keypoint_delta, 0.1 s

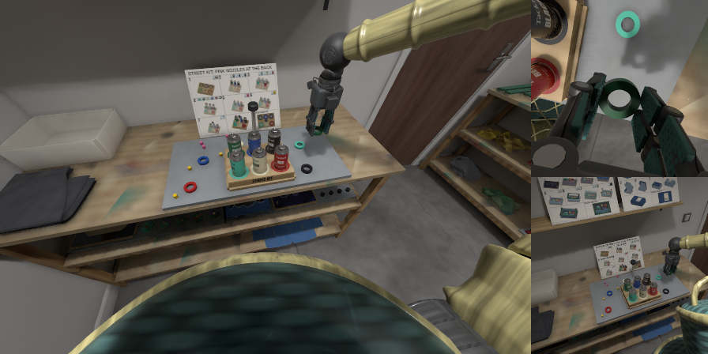R 190 375 557, 1 100 1, 98 -1 21, 43. Camera 1378, 0 76 65, 100 0 0

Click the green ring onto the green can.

R446484502511500503488501498
